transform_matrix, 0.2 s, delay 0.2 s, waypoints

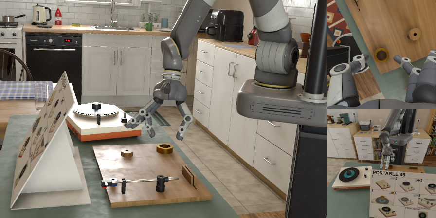R 383 176 80, -2 27 -96, 100 9 0, 69, tips 0 -47 176, 30 124 158, 0 45 178, -30 122 159. Camera 40 1506 517, 25 -93 -25, -96 -27 6
matrix: -0.083 0.996 -0.024 0.383 0.959 0.086 0.269 0.176 0.270 0.000 -0.963 0.080; gripper: 0.069; thumb: 0.000 -0.047 0.176; index: 0.030 0.124 0.158; middle: 0.000 0.045 0.178; ring: -0.030 0.122 0.159

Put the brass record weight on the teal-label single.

matrix: -0.087 0.996 -0.023 0.383 0.959 0.090 0.270 0.175 0.271 0.001 -0.963 0.073; gripper: 0.070; thumb: 0.000 -0.048 0.176; index: 0.030 0.126 0.156; middle: 0.000 0.046 0.178; ring: -0.030 0.126 0.156
